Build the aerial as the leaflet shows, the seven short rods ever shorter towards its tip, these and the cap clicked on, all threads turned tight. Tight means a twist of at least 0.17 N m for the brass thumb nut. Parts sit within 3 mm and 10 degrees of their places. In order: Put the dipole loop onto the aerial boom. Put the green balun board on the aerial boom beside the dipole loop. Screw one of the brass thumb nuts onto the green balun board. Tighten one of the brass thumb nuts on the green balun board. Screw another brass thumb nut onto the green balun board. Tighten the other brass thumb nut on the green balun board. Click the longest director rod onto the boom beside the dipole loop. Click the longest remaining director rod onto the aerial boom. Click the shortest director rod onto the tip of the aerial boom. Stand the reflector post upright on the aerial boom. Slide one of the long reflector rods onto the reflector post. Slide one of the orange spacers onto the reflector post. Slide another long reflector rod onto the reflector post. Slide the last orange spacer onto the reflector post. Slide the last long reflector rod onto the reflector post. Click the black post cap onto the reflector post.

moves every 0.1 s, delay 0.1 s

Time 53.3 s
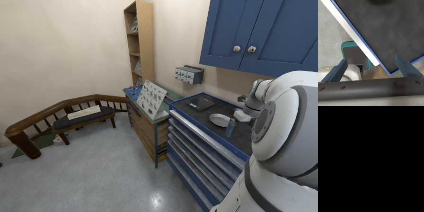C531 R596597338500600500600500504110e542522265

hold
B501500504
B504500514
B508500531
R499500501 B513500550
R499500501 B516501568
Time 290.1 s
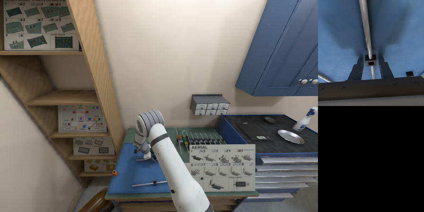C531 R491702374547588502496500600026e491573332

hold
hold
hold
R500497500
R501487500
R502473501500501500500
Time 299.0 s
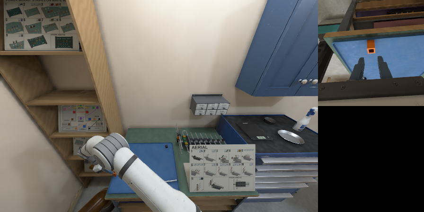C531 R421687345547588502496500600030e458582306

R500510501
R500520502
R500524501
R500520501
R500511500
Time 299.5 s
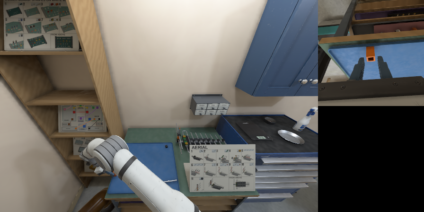C531 R421695345547588502496500600030e457588307

R500505500
hold
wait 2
R500500500500500500470
hold
hold
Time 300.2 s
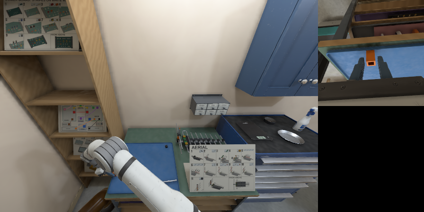C531 R421697345547588502496500600026e456589307

hold
hold
hold
R501492500
R501479500
R507466504
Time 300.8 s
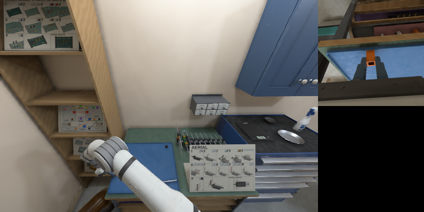C531 R421696345547588502496500600019e457588307

R518460509
R532462517
R545469524
R554475529
R557478531
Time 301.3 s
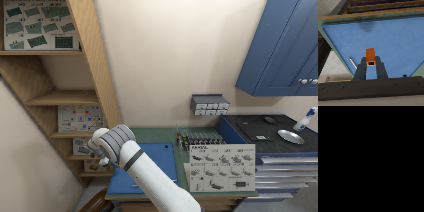C531 R435678353547588502496500600019e470569310

R557479530
R557479530
R557479530
R557479531
R557479531
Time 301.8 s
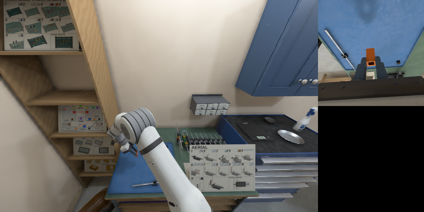C531 R464667369547588502496500600019e487557315

R557478531
R557478530
R557479530
R557479530
R557479531
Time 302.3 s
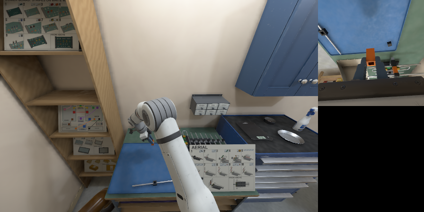C531 R493657385547588502496500600019e504550320

R557479531
R557479531
R557479530
R557479530
R556479530
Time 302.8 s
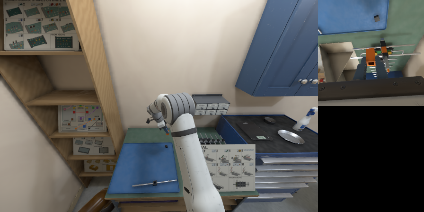C531 R521646401547588501496501600019e519549324

R554481529500501500500
R543489523
R526501514
R510508506
hold
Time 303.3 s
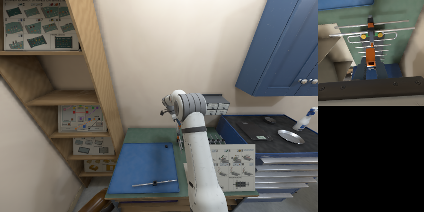C531 R541641412546589500497501600019e527551328

hold
hold
hold
hold
hold
R500505500502500502500
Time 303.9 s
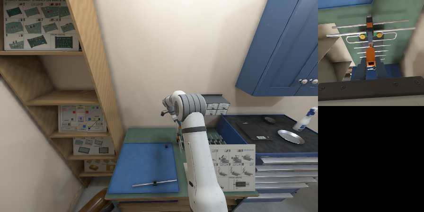C531 R542642412547588501497501600019e527552329

R499511501503500504500
R500513501503500504500
R500512501
R500510500
R499508500
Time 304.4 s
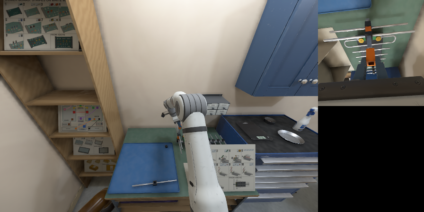C531 R542647413543590504497497600019e528552329

R500506500
R500506500
hold
hold
hold
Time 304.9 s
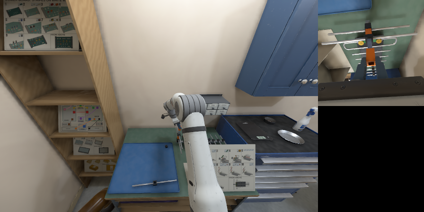C531 R542650413543590504497497600019e528553330

hold
hold
R500508500
R501517500
R501523499
R500523499
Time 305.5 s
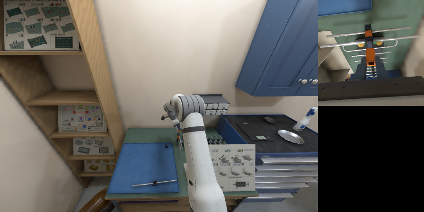C531 R542656413543590504497497600019e528555332

R499521499
R499519500
R500512500
hold
hold
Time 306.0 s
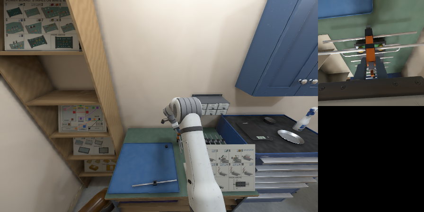C531 R542662413544590504497497600019e527558335

hold
R500503500500500500515
hold
R500503500500500501500
hold
hold
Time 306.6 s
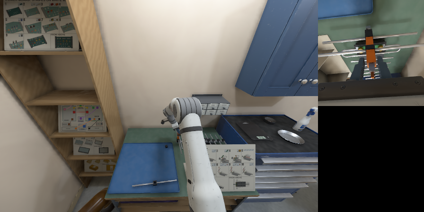C531 R542663412544590504497497600033e527558334

R500499500
R497493500
R491481499
R485465498
R482454496
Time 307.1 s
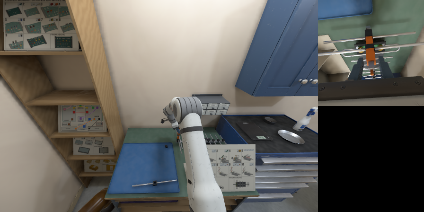C531 R540660412543590504497497600034e527557333

R478465485500499502500
R474494466499499506500
R471520450499498508500
R470530445499498509500
R470530445499498509500
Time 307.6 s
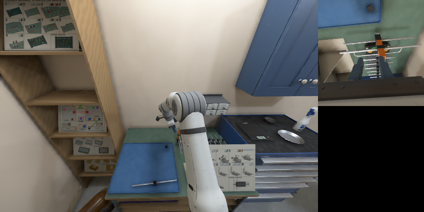C531 R529651400537593504496497600034e524546322

R470530445498498509500
R470530445498498509500
R469531445498499509500
R469530445499498510500
R469530445499498510500
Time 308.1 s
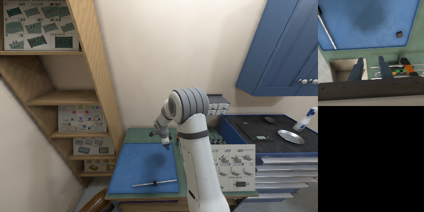C531 R514667373523597503492498600034e520540313

R470530445498498510500
R469530445498498509500
R470530447498498509500
R471529448498498509500
R477527459498499507500
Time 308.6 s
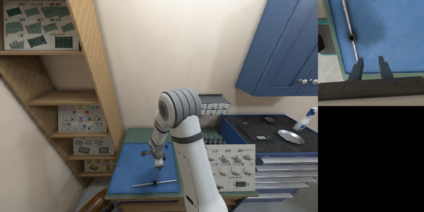C531 R499682345507600502489499599034e512540309

R486525475499499504500
R494518490
R499509497
R500502499500500501500
hold
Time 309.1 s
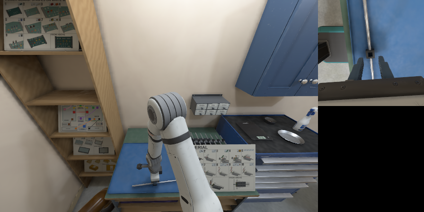C531 R493692333501600500487500599034e505544312

hold
R499508500
R499516499
R500520499
R500517499
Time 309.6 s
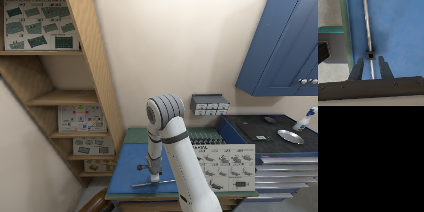C531 R492697332500600500487500599034e503548316

R500515499
R500512499
R500508500
hold
hold
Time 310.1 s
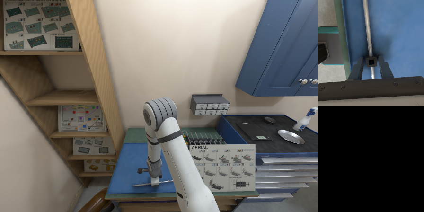C531 R492703332500600500487500599034e500553320

hold
R500500500500500500466
hold
hold
hold
hold
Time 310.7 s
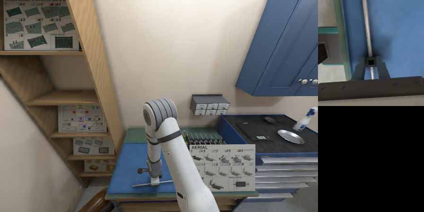C531 R492703332500600500487500599024e500553320

hold
R500492500
R500479500
R500463500
R501448501
R502441504500502500500
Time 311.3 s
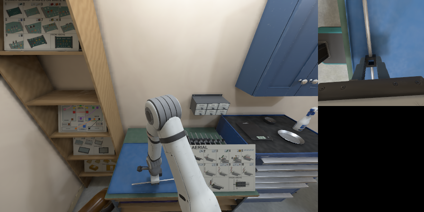C531 R492695332500600500487500599023e504546314

R504440507500504500500
R506444511499506500500
R508447516499509500500
R510451520499511500500
R512454524500513500500
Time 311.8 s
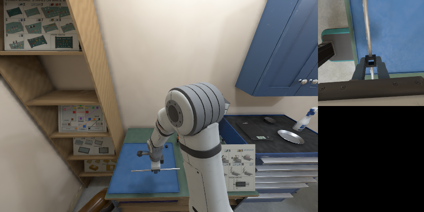C531 R495664337500600500497500600023e521528290

R515458527500516500500
R517462531500518499500
R519466536500520499500
R521470540500522500500
R524473543500525500500
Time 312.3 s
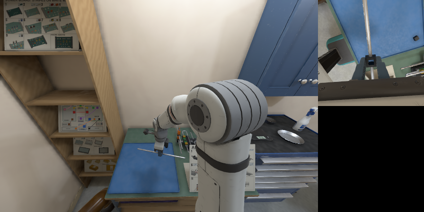C531 R503644353500600500528500596023e528527286

R527477547500527500500
R529480551500530499500
R530483554500531499500
R531485556500532500500
R531486557501533500500
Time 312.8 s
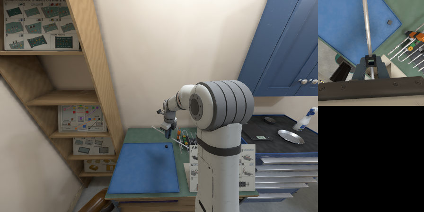C531 R517633378500600499571501571023e531531300

R531487556501532500500
R530489554500531499500
R527496548500528500500
R523505542501524500500
R518513532501519500500
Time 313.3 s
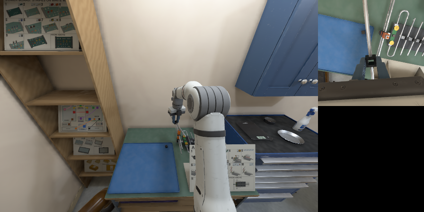C531 R530628403500600499596501528023e535540315

R513519523500514500500
R509525516500510500500
R507531512501507500500
R505531507501504499500
R502528503
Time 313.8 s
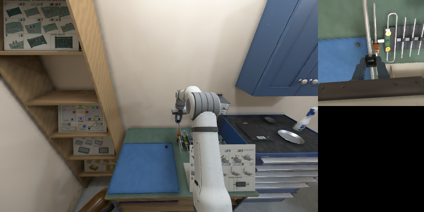C531 R537640415499600500600501504023e538551328

R500519501500501500500
R500509500
R500502500
hold
hold
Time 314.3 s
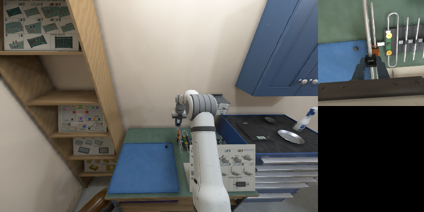C531 R537647416500600500600500502023e538553330

R505501495
R510502490500499500500
R511504490
R507506493
R503510497
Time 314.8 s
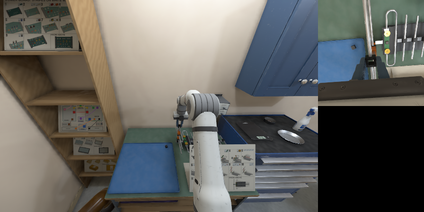C531 R541648413500600500600500503023e539551329

R501512499
R501511500
R501508501
R501508501
R500510500
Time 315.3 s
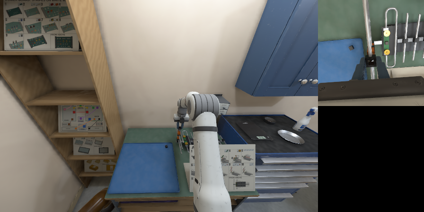C531 R541653412500600500600500503023e540553330

R500511499
R500510499
hold
R500502500
hold
